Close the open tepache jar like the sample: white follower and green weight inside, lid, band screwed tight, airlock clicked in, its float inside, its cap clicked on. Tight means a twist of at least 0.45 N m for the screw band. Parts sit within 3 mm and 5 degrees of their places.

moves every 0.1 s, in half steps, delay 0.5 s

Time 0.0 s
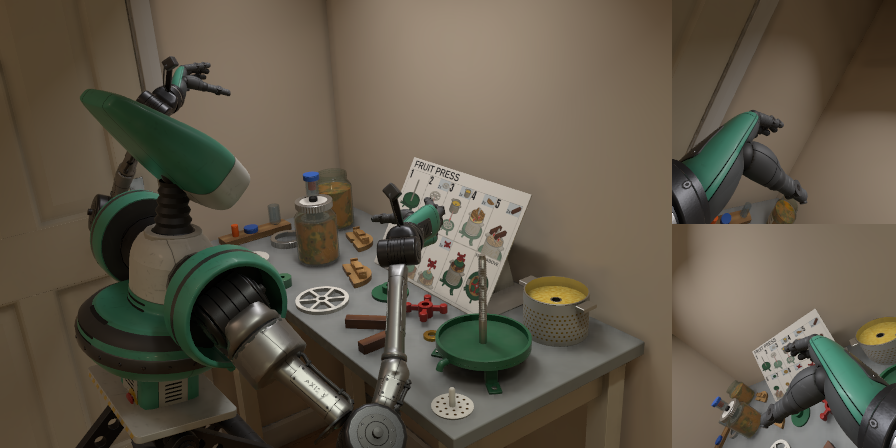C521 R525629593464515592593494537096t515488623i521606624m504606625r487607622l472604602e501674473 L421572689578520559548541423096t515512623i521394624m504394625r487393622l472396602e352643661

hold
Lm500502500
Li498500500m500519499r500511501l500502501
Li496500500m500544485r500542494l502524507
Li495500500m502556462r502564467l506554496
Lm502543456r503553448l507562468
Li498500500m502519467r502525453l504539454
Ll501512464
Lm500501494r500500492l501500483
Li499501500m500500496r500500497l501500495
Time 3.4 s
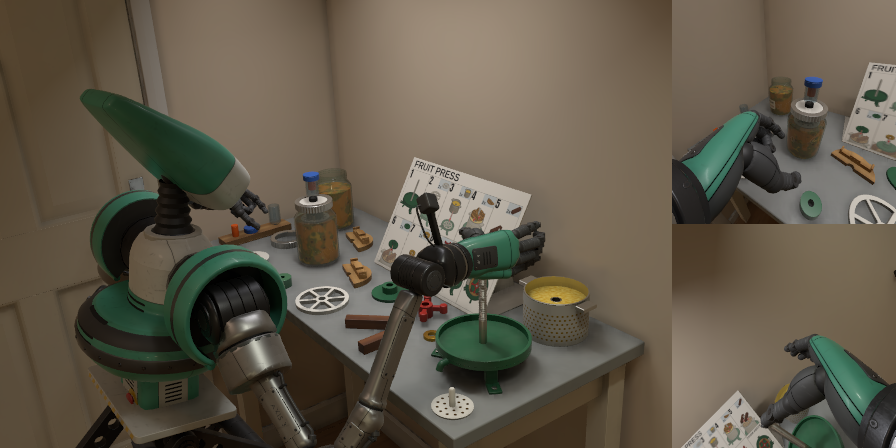C521 R561617528529515595596494472096t515488623i521606624m504606625r487607622l472604602e483681462 L438663683565576498479515404039t515490624i515416625m506456574r490460566l479461560e351690626

L506532491495506507500
L503514495
hold
hold
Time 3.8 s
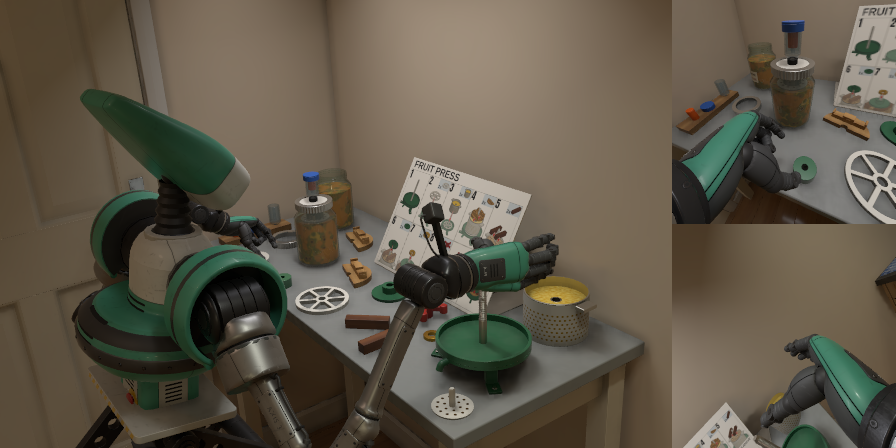C521 R564619522534515593594494466096t515488623i521606624m504606625r487607622l472604602e480683462 L441683676554583483465504406039t515490624i515416625m506456574r490460566l479461560e348690620

hold
L509510496
L517522494500500498500
L521530493
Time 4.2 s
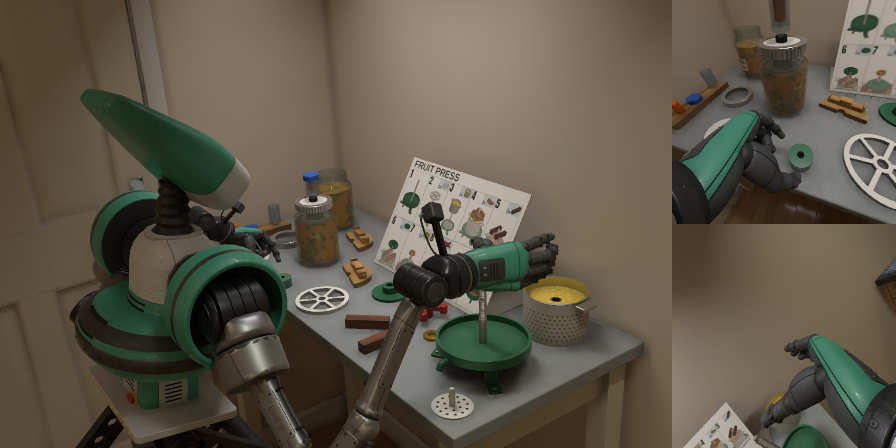C521 R564618522534515593594494467096t515488623i521606624m504606625r487607622l472604602e480683462 L442690674549584479461500408039t515490624i515416625m506456574r490460566l479461560e347690620

L521532493t500497500i500503500
L517528494t500494500i500505500
L515522493i500505500
L509514496t500496500i500505500
Lt500497500i500505500
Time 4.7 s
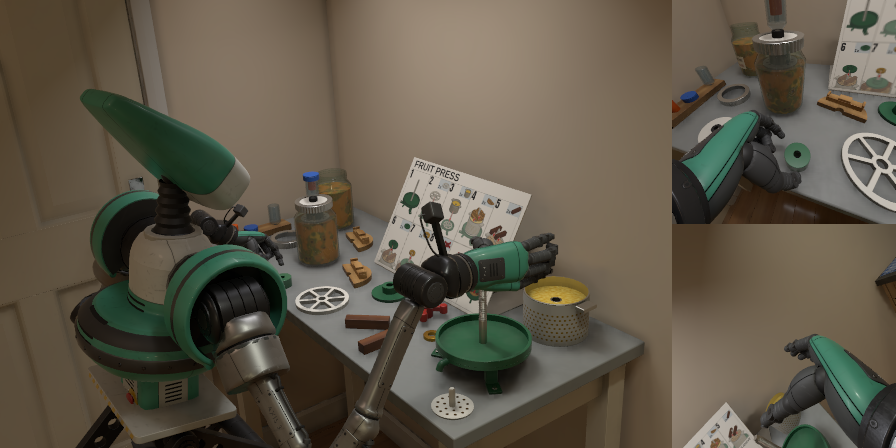C521 R564618522534515593594494467096t515488623i521606624m504606625r487607622l472604602e480683462 L445692674550584479461500408039t515490624i515416625m506456574r490460566l479461560e347690619

Lt500497500i500505500
L498500500t500497500i500505500
Lt500496500i500505500
Lt500500499i500501500
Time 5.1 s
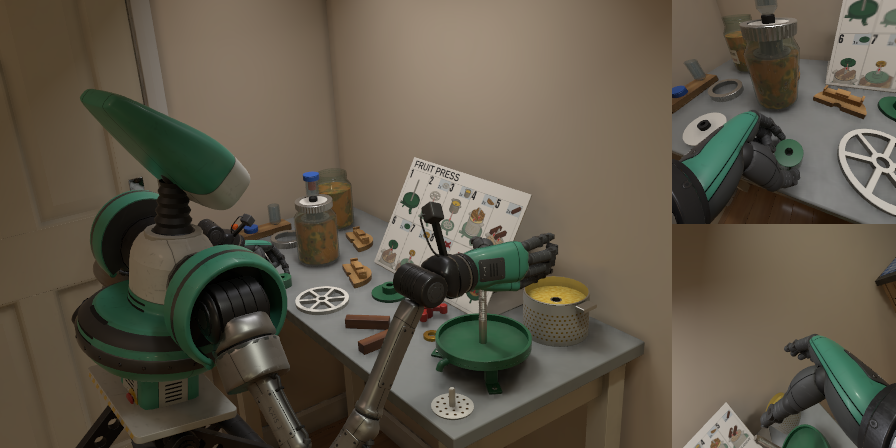C521 R564618522534515593594494467096t515488623i521606624m504606625r487607622l472604602e480683462 L448698672550584479461500408032t515485624i515420625m506456574r490460566l479461560e348692617

Lt500494499i500505499m500500499r500500499l500500499
Lt501489498i501511498m500500497r500500497l501500497
L500496500t501485498i501514497
L500478500m500500497r500500497
L500458500t501485497i502514497m500500497r500500497l501500497
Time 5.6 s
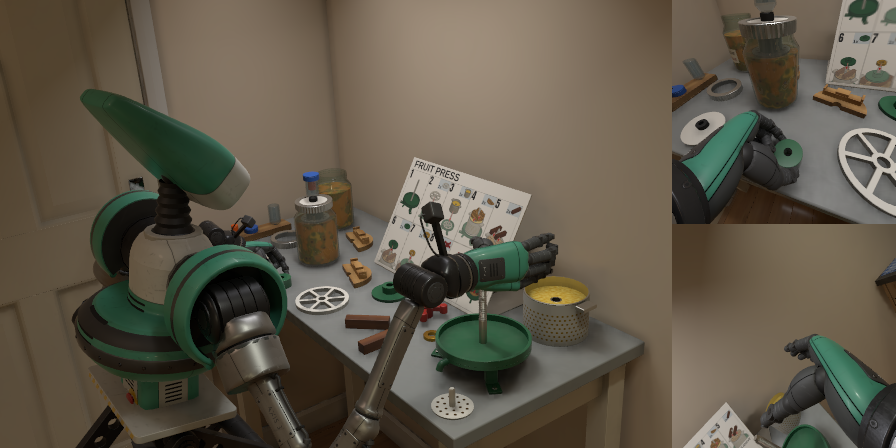C521 R564618522534515593594494467096t515488623i521606624m504606625r487607622l472604602e480683462 L448698672550584479461500408027t515482625i515425626m506456574r490460566l479461560e348692617

L500450500m500500497
L500454498m500500497r500500497
L500472500t501486498i501515497m500500497r500500497l500500498
L500490500
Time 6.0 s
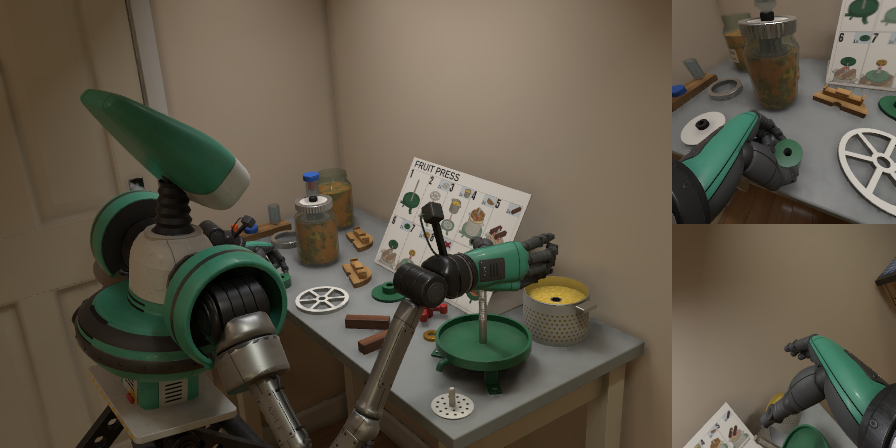C521 R564618522534515593594494467096t515488623i521606624m504606625r487607622l472604602e480683462 L448698672550584479461500408025t515481624i515426625m506456572r490460564l479461558e348692617

L500498500m500500497r500499497l500500498
hold
L500496500m500500497l500499498
R498488498e497486495 L500486500e502490500
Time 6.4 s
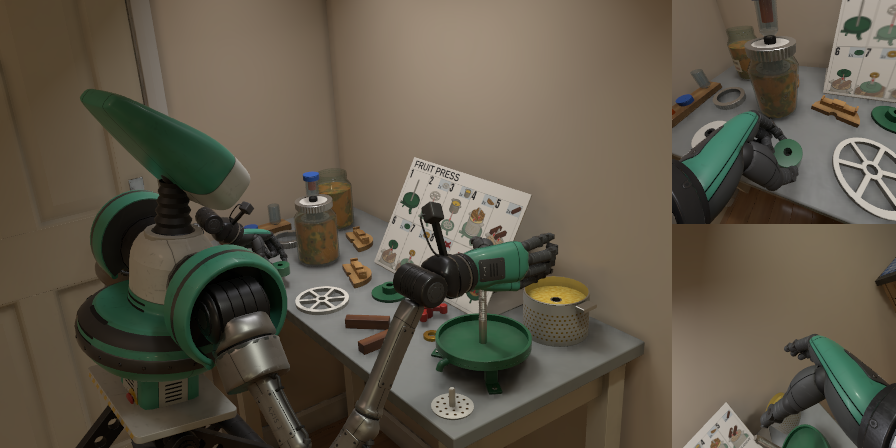C521 R564618522534515593594494467096t515488623i521606624m504606625r487607622l472604602e480683462 L448689672550584479461500408025t515481624i516426625m506456568r490460561l479461555e350691622

R497468497500500498500e491464486 L500468500m500499498r500499499e507480494
R495450497e490442480 L498452498502498500500e510468492
R495444497e492436479 L498444498l500499499e511464494
R500446498e494436481 L498446500r499499499e512462498
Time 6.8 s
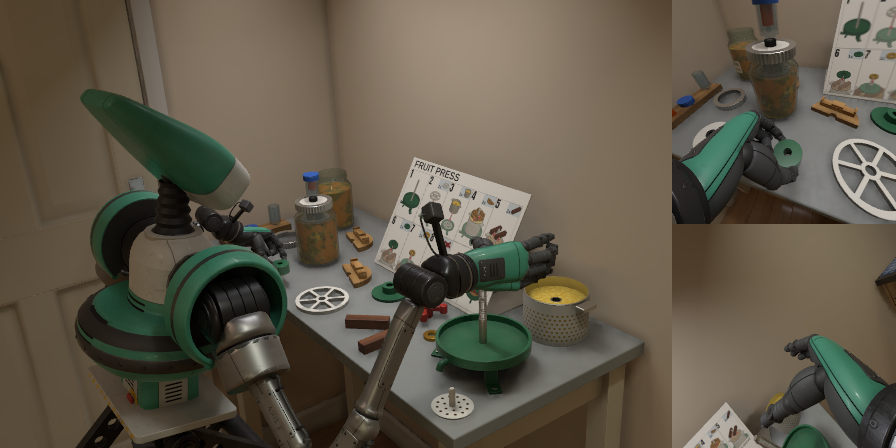C521 R564618522534515593594494467096t515488623i521606624m504606625r487607622l472604602e480683462 L448688672550584479461500408025t515481624i515427625m506456565r490459558l479461553e350691623

R502454502e494440483 L500452502e511462496
R503462503e491446486 L500462502e509464492
R503474503e485454489 L500472500e505466487
R502490502500500502500e486472493 L500488500498500500500e505478485
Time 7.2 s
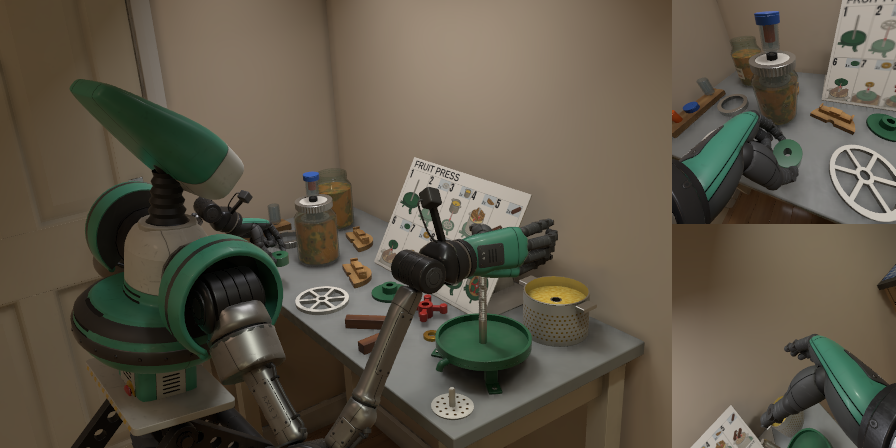C521 R563611522534515593594493467096t515488623i521606624m504606625r487607622l472604602e479676460 L448681672550584480462501408025t515481624i515427625m506455563r490459557l479460551e352687622

Le504494491
R502504500
hold
hold
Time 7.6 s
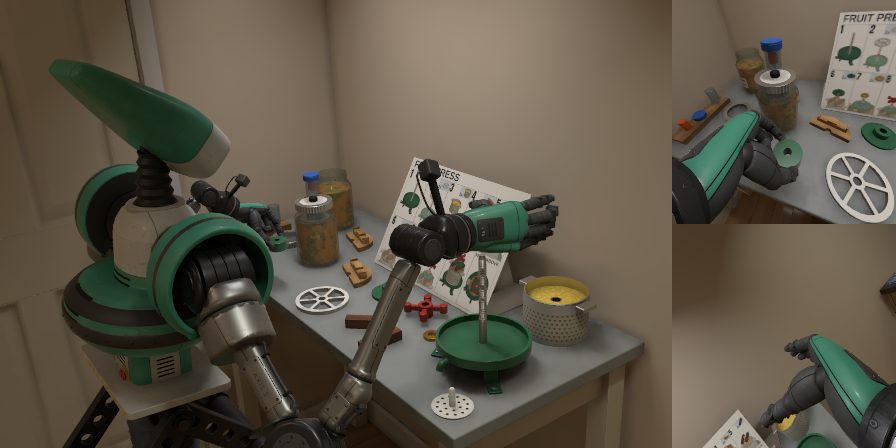C521 R563601522534515593594493467096t515488623i521606624m504606625r487607622l472604602e478664456 L448671673550584480462501408025t515481624i515427625m506455563r490458556l478459551e354679621

B500499499
B501494490
B502485474
B503474455
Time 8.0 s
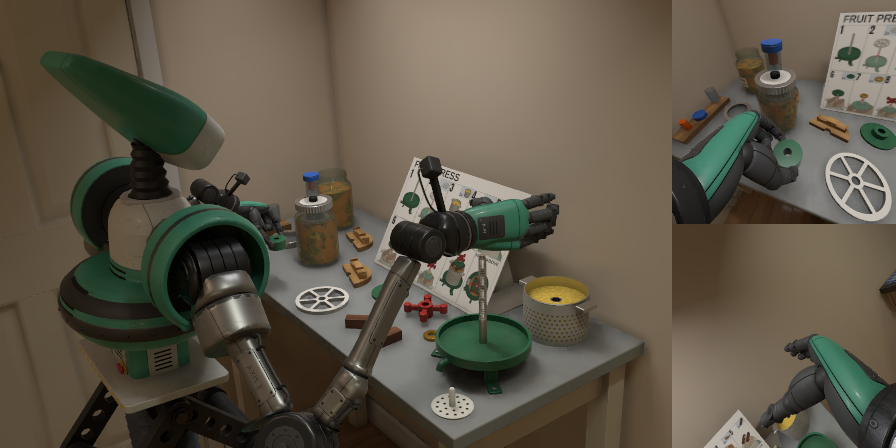C521 R564601522534515593594494467096t515488623i521606624m504606625r487607622l472604602e476660455 L448671672550584479462500408025t515481624i515427625m506455563r490458556l478459551e355677619

B503466441
B504461434
B504462435
B503466443
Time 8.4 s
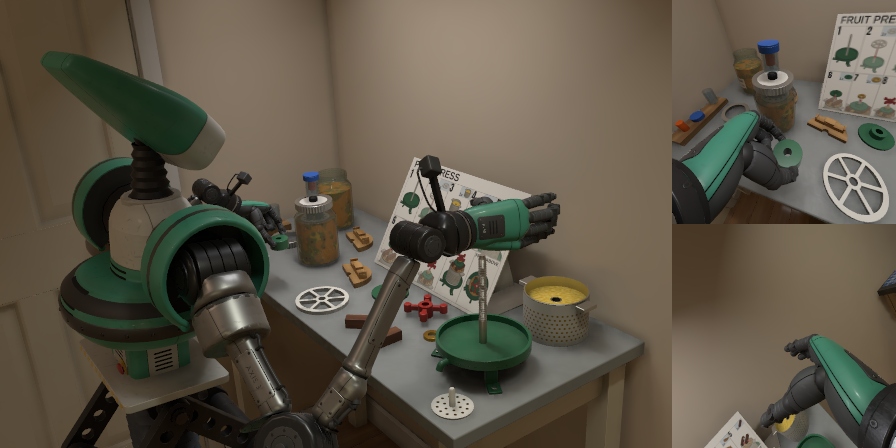C521 R563601519536515592593494465096t515488623i521606624m504606625r487607622l472604602e476660454 L451671671550584478460500408025t515481624i515427625m506455563r490458556l478459551e356677619

B502475456
B502485473
hold
hold
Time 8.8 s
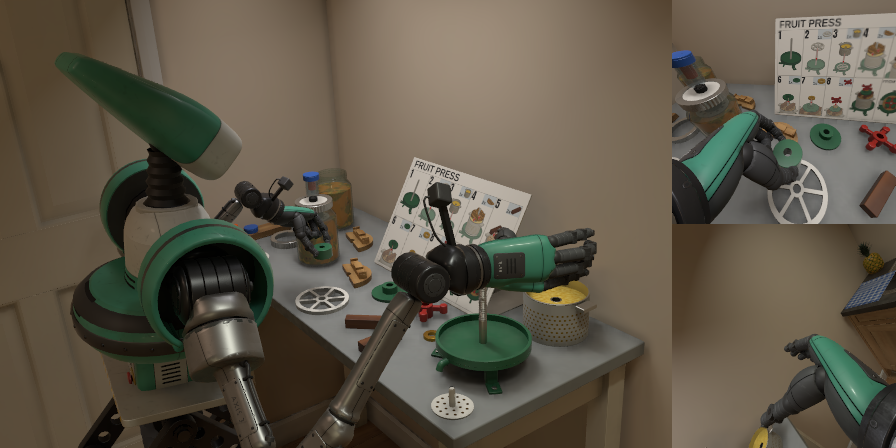C521 R567601480551515585586494450096t515488623i521606624m504606625r487607622l472604602e469660435 L482671650545584470445500416025t515481624i515427625m506455563r490458556l478459551e376677616

L497502507
hold
hold
hold
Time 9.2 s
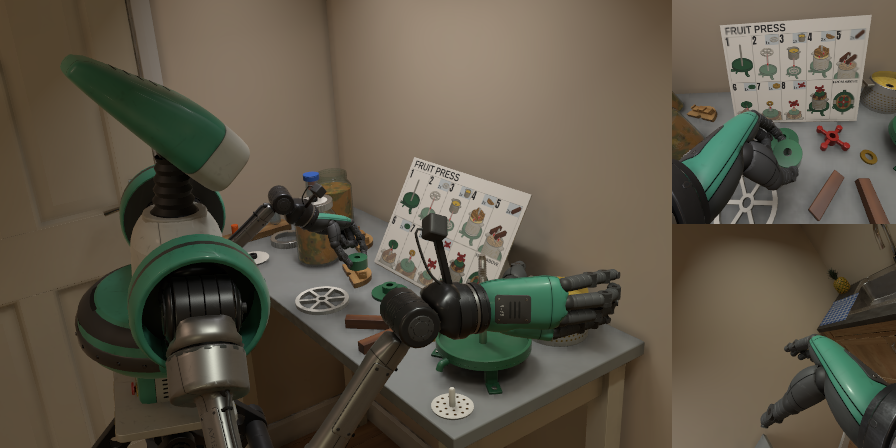C521 R565601455560515579580494440096t515488623i521606624m504606625r487607622l472604602e462660419 L499671633542584466436500423025t515481624i515427625m506455563r490458556l478459551e393677611

hold
hold
L506500480
L514498452500498500500
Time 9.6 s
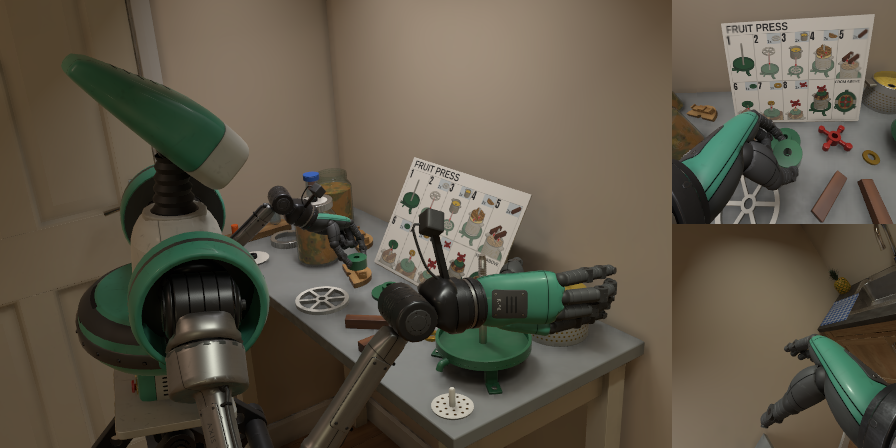C521 R565601457560515579580494441096t515488623i521606624m504606625r487607622l472604602e462660419 L498671635542584465437500423025t515481624i515427625m506455563r490458556l478459551e393677611

L525498423500496500500
L531498405500494500500
L534500393
L534500391500496500500
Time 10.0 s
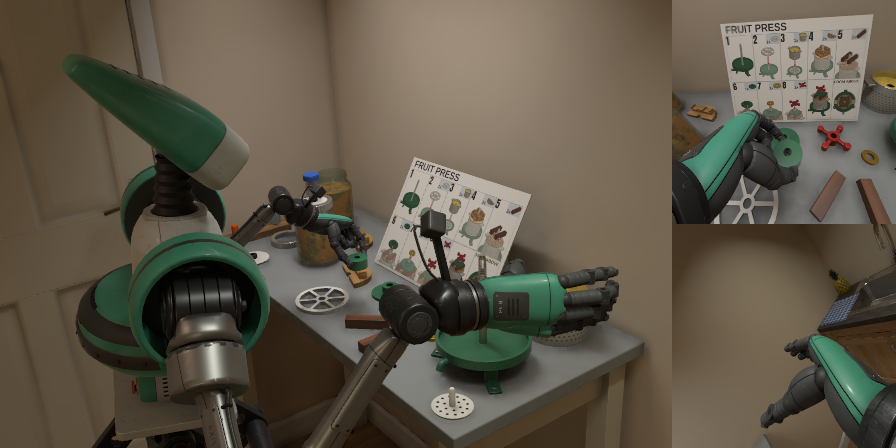C521 R565601457560515579580494441096t515488623i521606624m504606625r487607622l472604602e462660419 L498671634542584466437500423025t515481624i515427625m506455563r490458556l478459551e393677611

L534500389500494500500
L536498388498494500500
L537500388498496500500
L537500388500496500500
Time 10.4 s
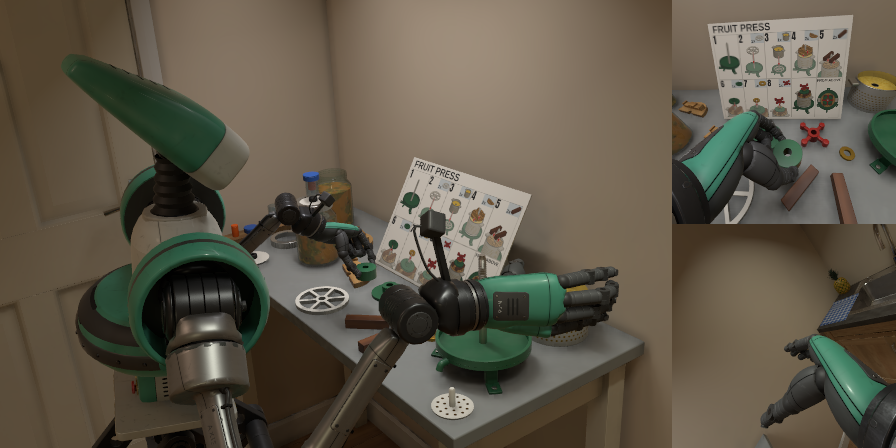C521 R565601456560515579580494441096t515488623i521606624m504606625r487607622l472604602e462660419 L504671618543584467439500421025t515481624i515427625m506455563r490458556l478459551e397679608

L536500388500496500500
L536498388498496500500e573502466
L536500388498496500500e582490493
L536502390500494500500e584486490
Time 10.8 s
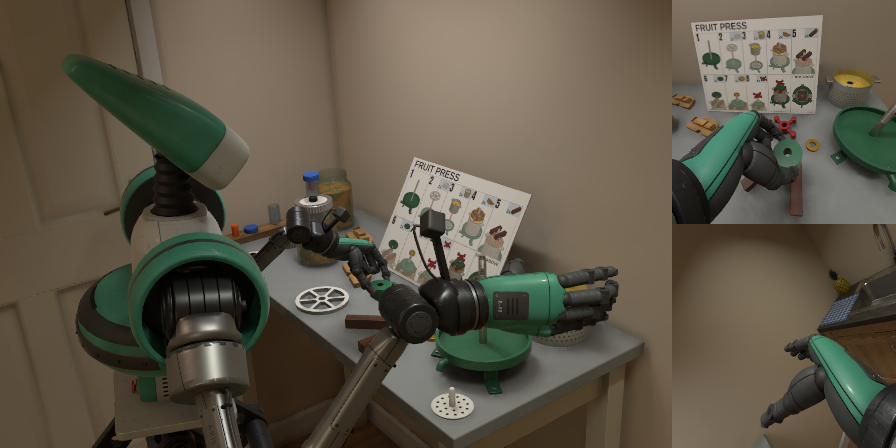C521 R565601457560515579580494441096t515488623i521606624m504606625r487607622l472604602e462660419 L511671594544584468442500419025t515481624i515427625m506455563r490458556l478459551e407682603

L536514392500494500500e568492463
L535526394498496500500e549496441
L529544404498496500500e527500443
L525552417e514500452
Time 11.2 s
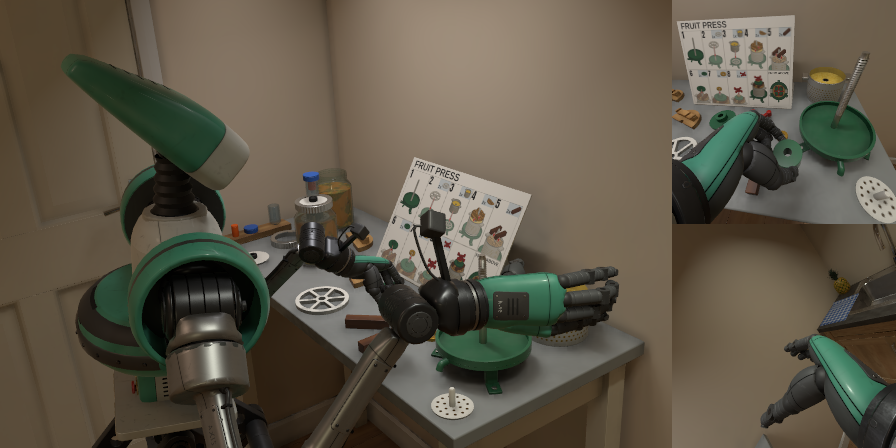C521 R565601456560515579580494441096t515488623i521606624m504606625r487607622l472604602e462660419 L519671571545584470445500417025t515481624i515427625m506455563r490458556l478459551e421685595

L518548439500498500500e507500464
L512536461e503500475
L506520480e501500487
Le499500496
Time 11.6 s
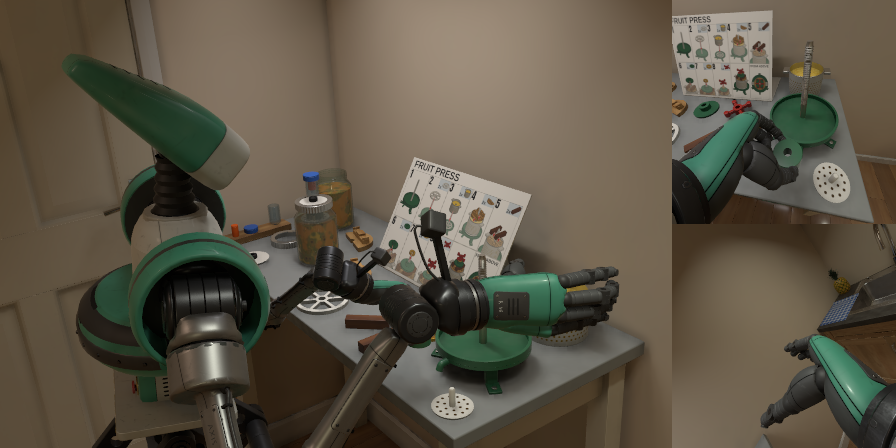C521 R565601457560515579580494441096t515488623i521606624m504606625r487607622l472604602e462660419 L526675549546584472448500414025t515481624i515427625m506455563r490458556l478459551e436683588

hold
hold
L500498502500498500500
hold
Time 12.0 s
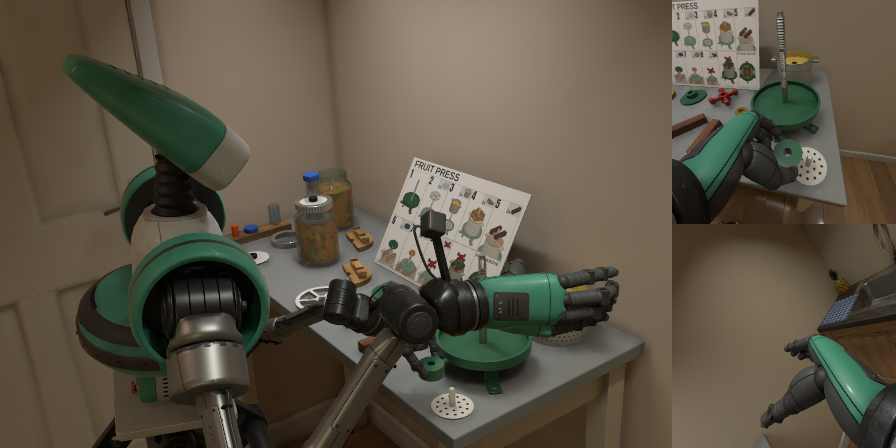C521 R565601457560515579580494441096t515488623i521606624m504606625r487607622l472604602e462660419 L530684537546584473450500414025t515481624i515427625m506455563r490458556l478459551e438683580

hold
L498500500
hold
hold
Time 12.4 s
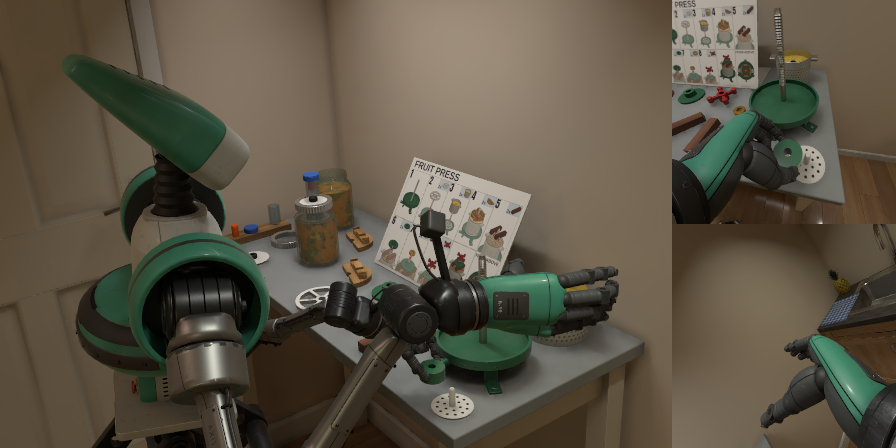C521 R565601457560515579580494441096t515488623i521606624m504606625r487607622l472604602e462660419 L530684537546584473449500414025t515481624i515427625m506455563r490458556l478459551e438683580

L516502490500500498500
L532504479497500497500e530488498
L539508473497500497500e542482505
L534512476t500485497r500499500l500499500e541480510
L521516485500500498500e525488511
L507520494e509494514
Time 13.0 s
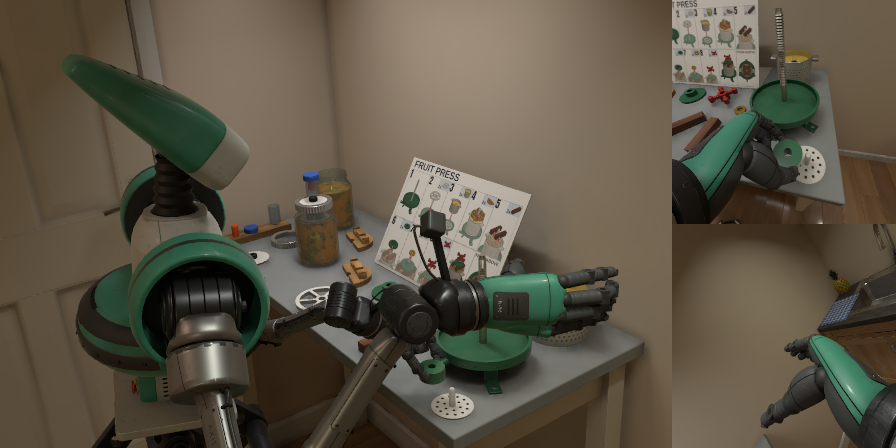C521 R565601457560515579580494441096t515488623i521606624m504606625r487607622l472604602e462660419 L530684537547584473450500413025t515481624i515427625m506455563r490458556l478459551e438683579

L500530500e497502515
L498534502
L498538502
L500534500
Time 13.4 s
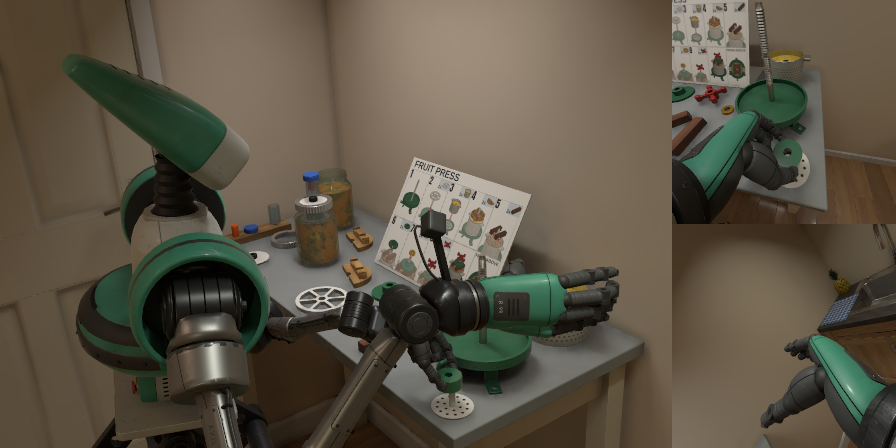C521 R565601456560515579580494441096t515488623i521606624m504606625r487607622l472604602e462660419 L538686532548583472450500413025t514481624i515427625m506455563r490457556l478458551e445679580

L500520500
hold
L498500500
hold
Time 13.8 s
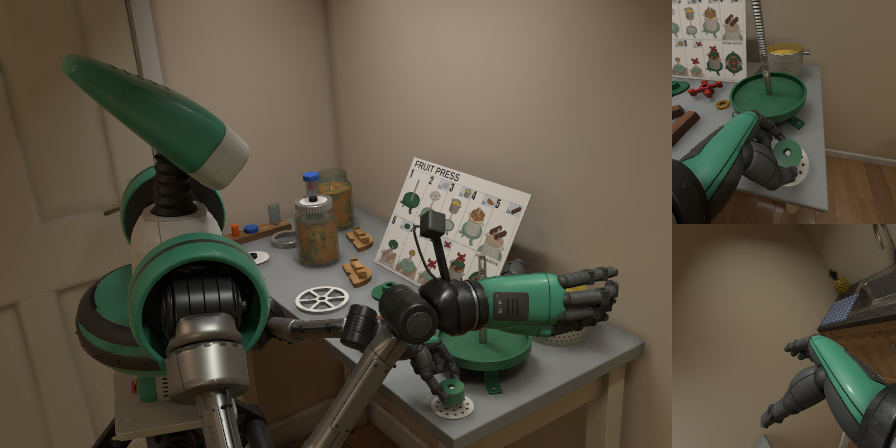C521 R565601457560515579580494441096t515488623i521606624m504606625r487607622l472604602e462660419 L538693531549583472450500413025t513481624i515427625m506455563r490457556l478458551e445679582

Lt502489498i502511498
Lt500496500i500504500
Lt500501500i500499500
Lt499501500
Lt500502500i500498500
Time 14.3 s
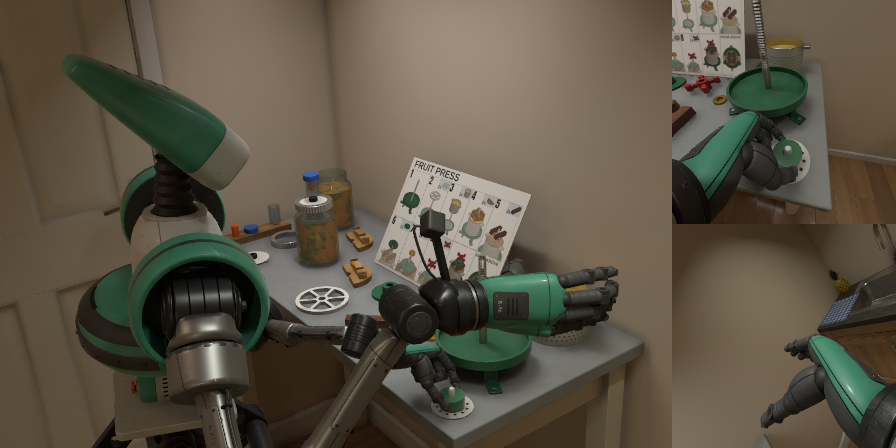C521 R565601457560515579580494441096t515488623i521606624m504606625r487607622l472604602e462660419 L538696531549583472450500413025t514481624i515426625m506455563r490457556l478458551e444680582

Lt500502500i500498500
Lt500506500i500494500m500501502r500501501l500501501
Lm500501506r500500503l501503503
Lm500502507r500501504l501503504
Lt501501500m500501507r500503504l501501505
Lm500500506r500502506l501500504
hold
Ll500500502
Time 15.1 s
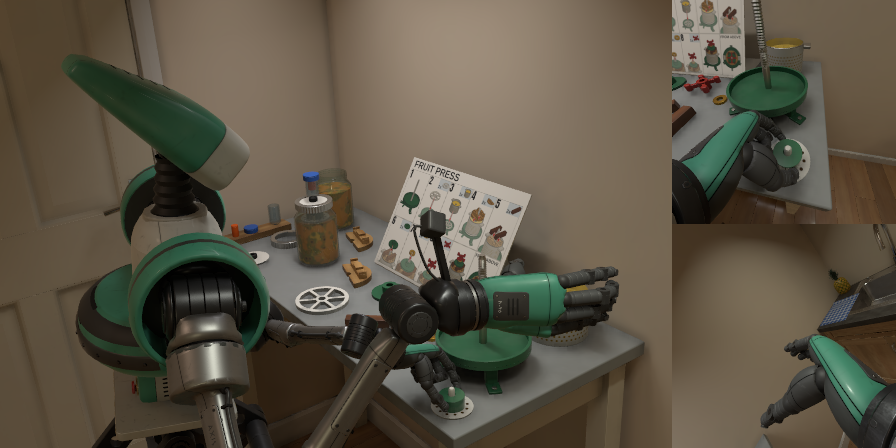C521 R565601457560515579580494441096t515488623i521606624m504606625r487607622l472604602e462660419 L538696531549583472450500413033t514486624i515421625m506456564r490458557l478458551e444680582

Lm500500501r500500502l500500502
Lm500500501r500500502
L498498500t500503500i500497500
L491484504
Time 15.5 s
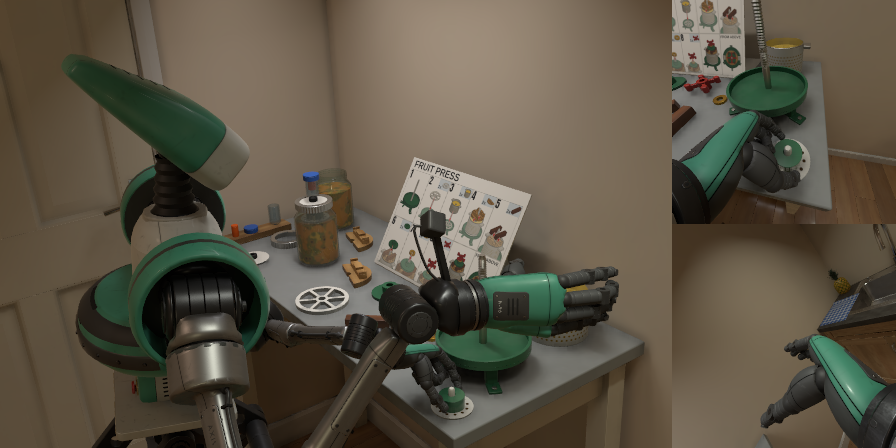C521 R565601457560515579580494441096t515488623i521606624m504606625r487607622l472604602e462660419 L538696531549583472450500413036t515488624i515419625m506457572r490460563l479461557e444680582

L484468510t500497500i500503500
L481456506503504503500t500490500i500511500
L486452501506510507500t500488500i500512500e516492507
L496456491511516512500t500489500i500512500e529484502
L503468487514522516500t500490500i500511500
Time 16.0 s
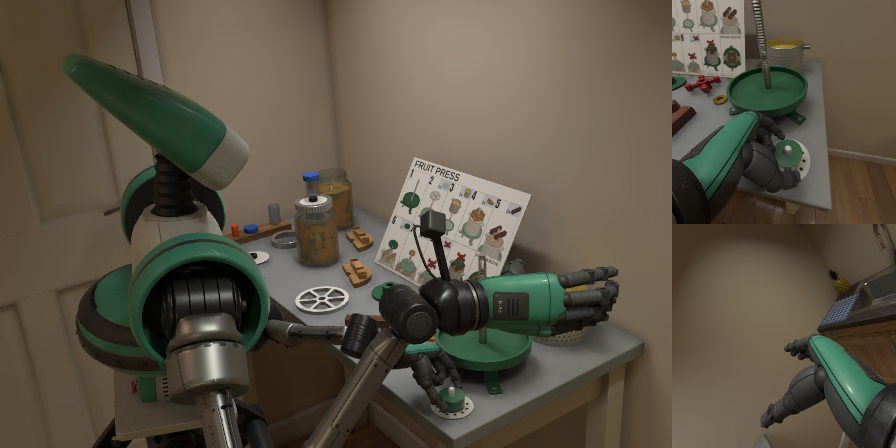C521 R565601457560515579580494441096t515488623i521606624m504606625r487607622l472604602e462660419 L538696531549583472450500413037t515489624i515417625m506457574r490460566l478461559e444680582

L505484487514524519500t500492500i500505500
L505496493517524521500t500497500i500505500
L509500502516520519500t500501500i500502500
L512498510512518518500t500496499i501507499m500500499r500500499
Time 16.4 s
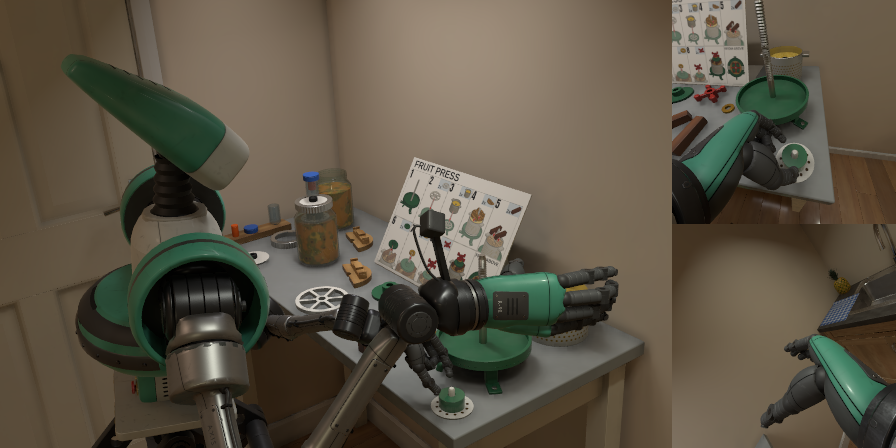C521 R565601457560515579580494441096t515488623i521606624m504606625r487607622l472604602e462660419 L534687532545585472446501416024t515481624i515426625m506457574r490460566l478461559e444680583

L513498512509514514500t500498500i500501500m500499500r501500500e527482511
L510498510506510511500t501496499i501504499m500500499r500500499e524482515
L506500507t500500501i500498500m500500501r500500501
L503498503
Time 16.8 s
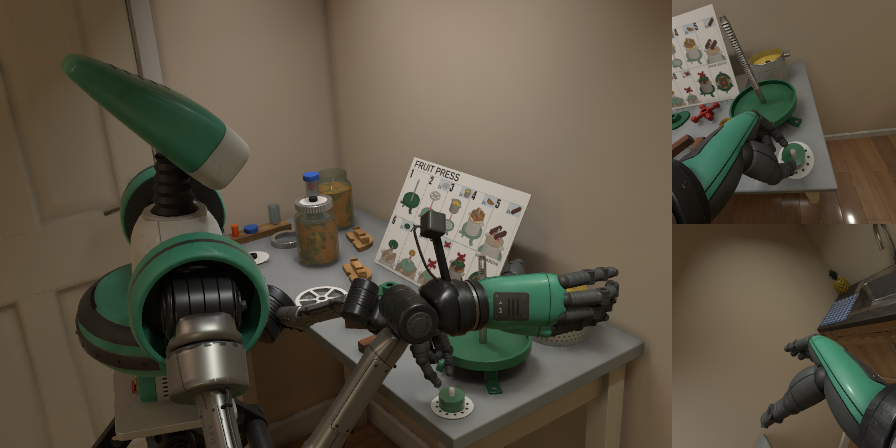C521 R565601456560515579580494441096t515488623i521606624m504606625r487607622l472604602e462660419 L535685530528593477433502426012t515473625i515434626m506457574r490460566l478461559e451676583

Lt500501500
hold
hold
hold
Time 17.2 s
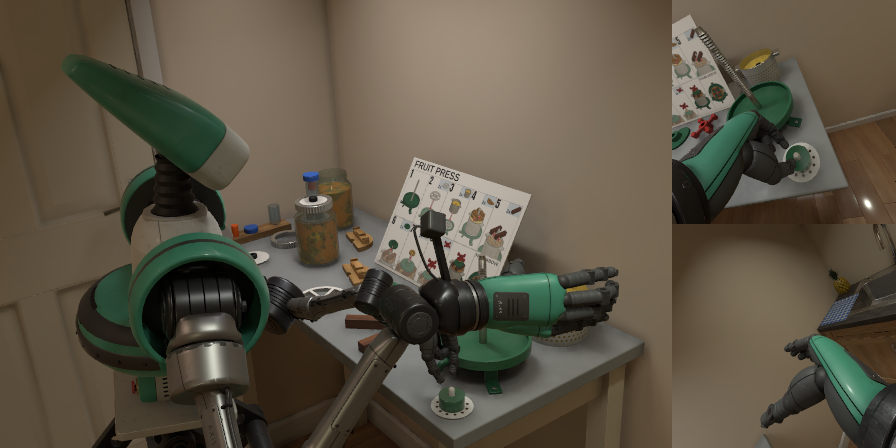C521 R565601457560515579580494441096t515488623i521606624m504606625r487607622l472604602e462660419 L537685533517597480426500432008t515470624i516438625m506456574r490460566l479461559e456672584

hold
L503516497502500500500
L505532495
L507540492
L507536492
L503522495
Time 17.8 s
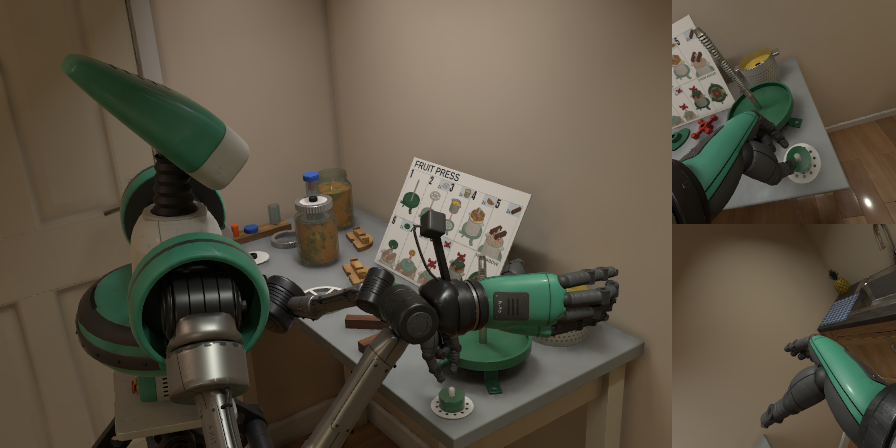C521 R565601457560515579580494441096t515488623i521606624m504606625r487607622l472604602e462660419 L537685533517596480426499432010t515471624i516436625m506456575r490460567l479461559e457672585

hold
L500502500
Lt500496500i500503500
hold
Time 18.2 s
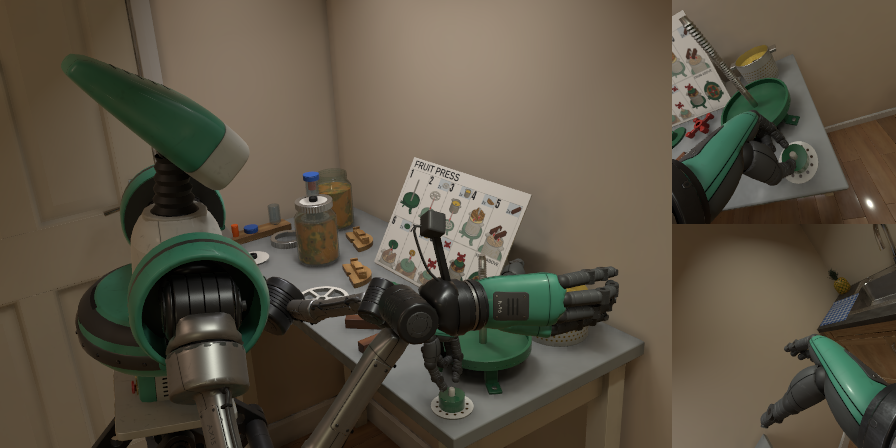C521 R565601457560515579580494441096t515488623i521606624m504606625r487607622l472604602e462660419 L538690532518597481426500432010t515471624i516436625m506456575r490460567l479461559e456673584

Li500504500
Lt500496500i500504500
Li500504500
Lt499497500i500504500
Lt499496500i500499500
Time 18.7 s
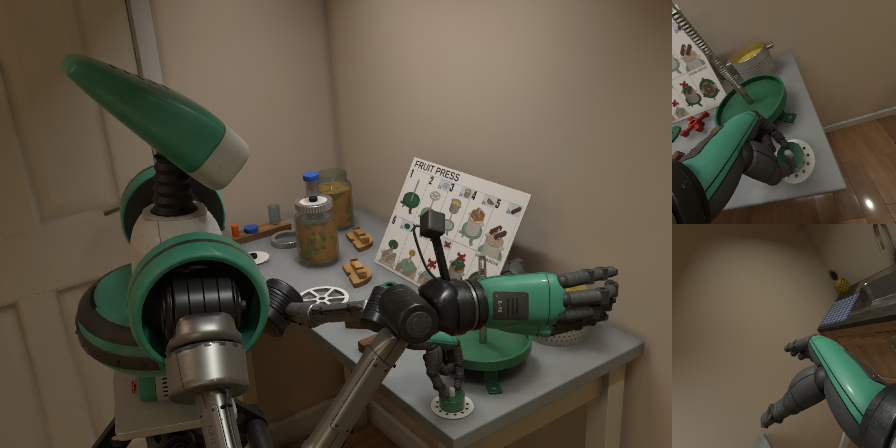C521 R565601457560515579580494441096t515488623i521606624m504606625r487607622l472604602e462660419 L538693531518597481426500432009t515470624i516437625m506456575r490460567l479461559e455673584

Lt499499500i500502500
Lt500495498i501506498m500500498r500500498
Lt501493498i502510497m500500497r500500497l501500497
Lm500500497
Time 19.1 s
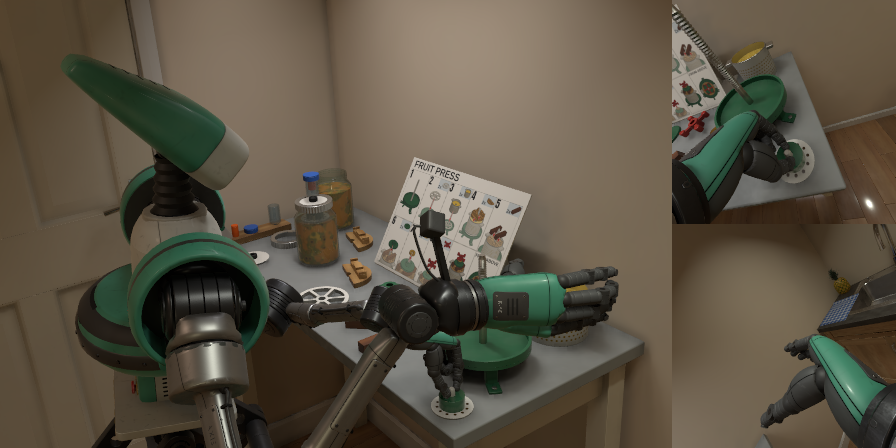C521 R565601457560515579580494441096t515488623i521606624m504606625r487607622l472604602e462660419 L538693531518597481426500432003t516466624i516441625m506456575r490460567l479461559e455673584

Lt500492498m500500497r500500497
Lm500500497r500500497l500500498
Lm500500497l500500498
Li501509497m500500497r500500497l500500498
L500492500m500500497r500500497l501499498
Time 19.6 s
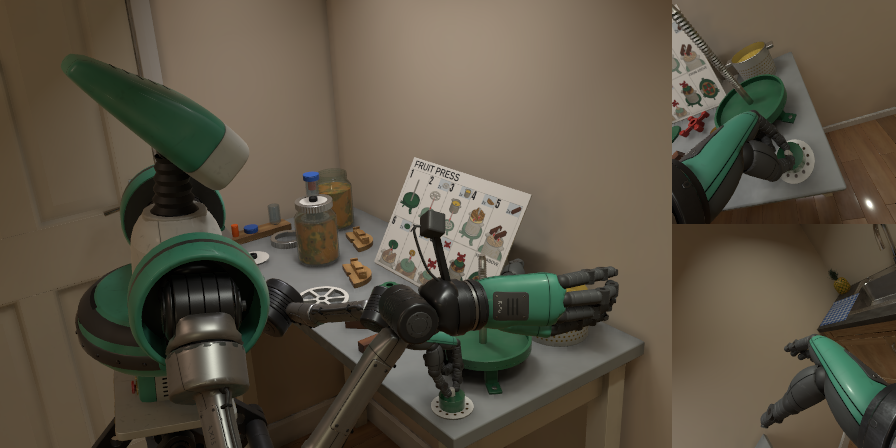C521 R565601457560515579580494441096t515488623i521606624m504606625r487607622l472604602e462660419 L538693531518597481426500432001t516465624i516442625m506456572r490460564l479461558e455673584

L500474500e514490507
L498452500t501493498i501507498m500500497r500499497l500499498e528478517
L494440501t501494498i501506498r500499498e530474516
L482430504t501495499i501505499r499498499
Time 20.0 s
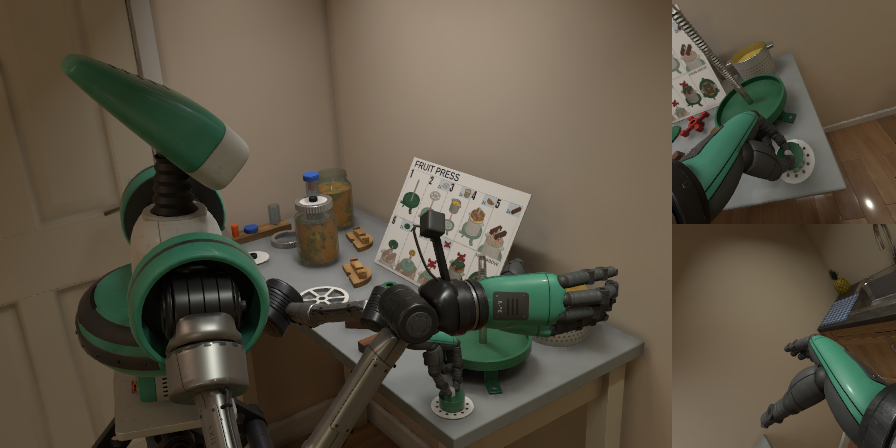C521 R565601457560515579580494441096t515488623i521606624m504606625r487607622l472604602e462660419 L538693531518597481426500432001t516465624i516442625m506456569r490460561l479460555e455673584

L467424507t501494498i501506498
L461428508t501493498i501507498
L467444507t501492498i501508497m500499499
L473454500500502500500i501508497r500499499l500499499e486516464
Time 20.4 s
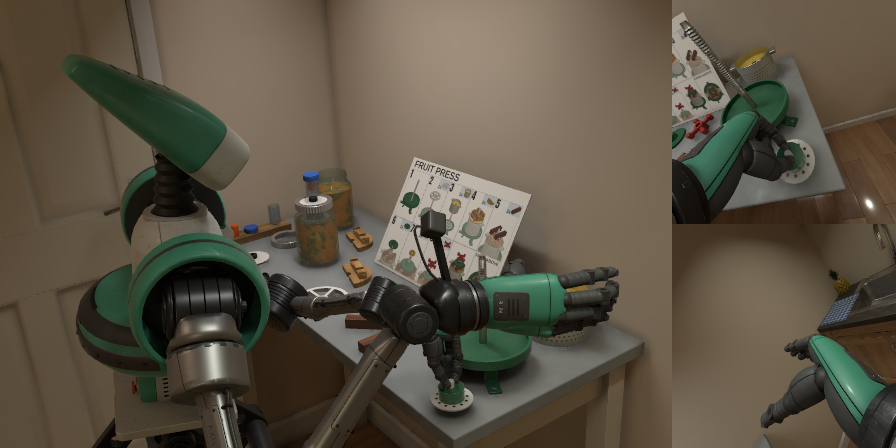C521 R565601457560515579580494441096t515488623i521606624m504606625r487607622l472604602e462660419 L538686531518597481426500432001t515465624i516443625m506456566r490460558l479459553e458671585

L476460501m500499499e447546403
L477466505m500500499r500499498e444542399
L479472508502496502500e461520424
L489482504e483506461
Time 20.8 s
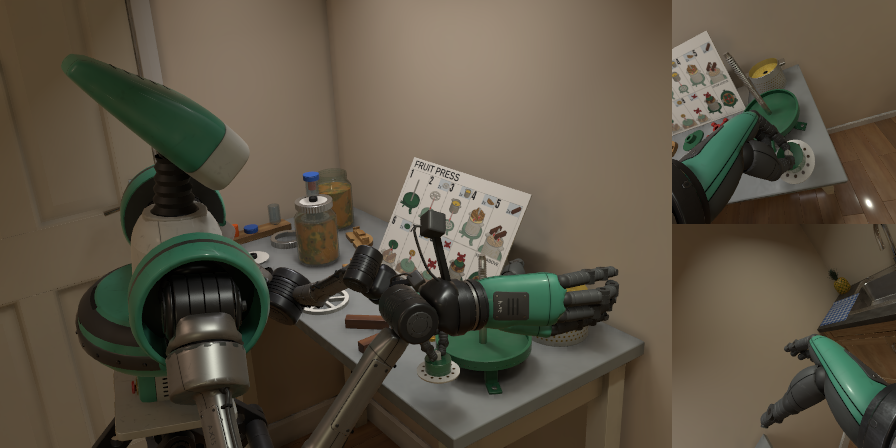C521 R565601457560515579580494441096t515488623i521606624m504606625r487607622l472604602e462660419 L532672533518597481426500432001t515465624i516443626m506456565r490458558l479459552e461668586

hold
hold
hold
B500501500
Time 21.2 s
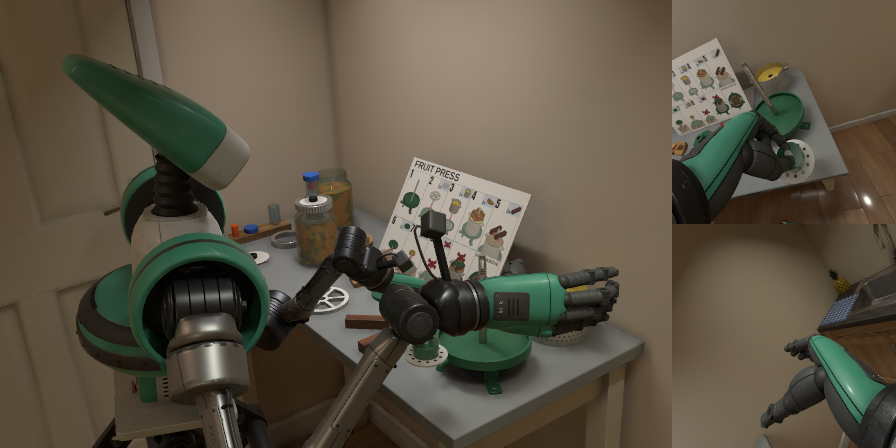C521 R565601456560515579580494441096t515488623i521606624m504606625r487607622l472604602e462660419 L527664533518596480426500433001t515465624i516443625m506455564r490457556l478458551e454674573

Lt502491497m500500499 B499507500
B499518500
B498531500
B497542500
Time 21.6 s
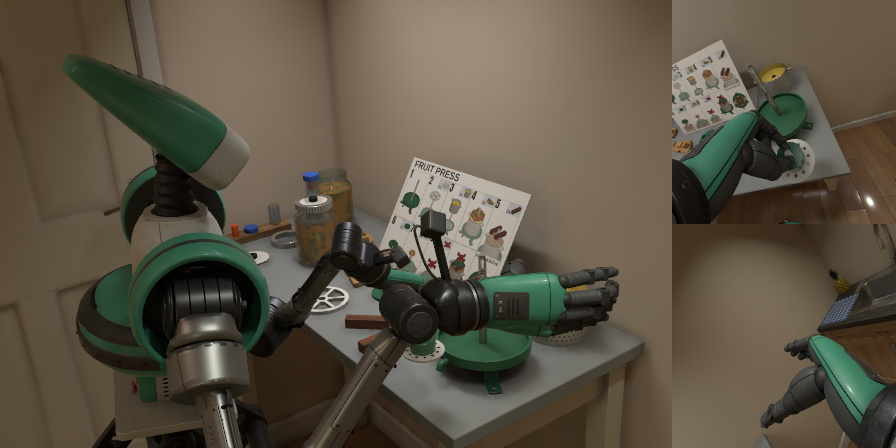C521 R565601457560515579580494441096t515488623i521606624m504606625r487607622l472604602e462660419 L526663534518597481427500432001t515465624i516443625m507455563r490457556l478458551e452675568

B496551500
B496557500
B496560500
B496559500
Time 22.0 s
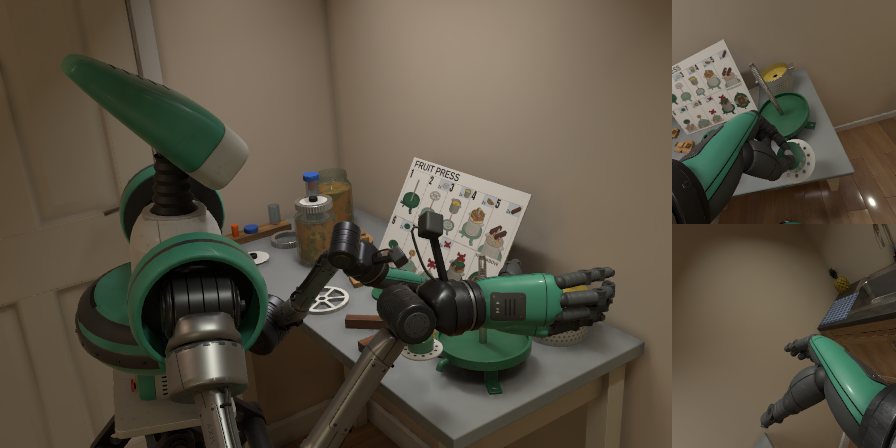C521 R564602459559514579580495441096t515488623i521606624m504606625r487607622l472604602e461660421 L525663537518597482427501432001t516465624i516442625m507455563r490457556l478458551e451675571

B496557500
B497551500
B497544500
B498533500
